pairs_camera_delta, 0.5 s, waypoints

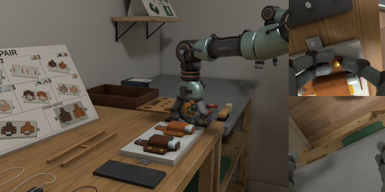R 586 -151 1432, 1 97 22, -78 14 -62, 126, tips 0 -75 146, 12 74 147, -12 74 147. L 141 94 954, 0 97 23, 72 15 -68, 12, tips 0 15 130, 12 -13 130, -12 -15 131. Base. Camera 326, 0 -97 -22

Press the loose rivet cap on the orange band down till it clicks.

R: position x=+0 y=+0 z=+0 | L: position x=-17 y=-16 z=+8 rotation rx=+5.4 ry=-1.4 rz=+5.8 index index_x=+0 index_y=-1 index_z=+0 middle middle_x=+0 middle_y=+1 middle_z=-1 | base forward=+0 left=+0 turn_left=+0.0
